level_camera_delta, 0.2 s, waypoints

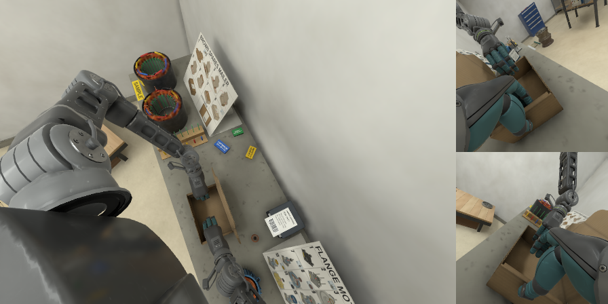R -68 859 -17, -10 97 23, -40 -25 88, 67, tips 14 5 124, 21 87 125, 4 87 126, -12 88 121. L -128 891 148, 3 100 -3, -33 3 94, 5, tips -1 -33 122, 21 -53 122, 5 -54 122, -12 -59 120. Base. Head 55 69. Camera 930, 0 93 36, 100 0 0

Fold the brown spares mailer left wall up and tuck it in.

R505497494501499500478t497523498i500500500m500500500r500500500 L499501493499502500496t505474491i500508497m500499501r500500501
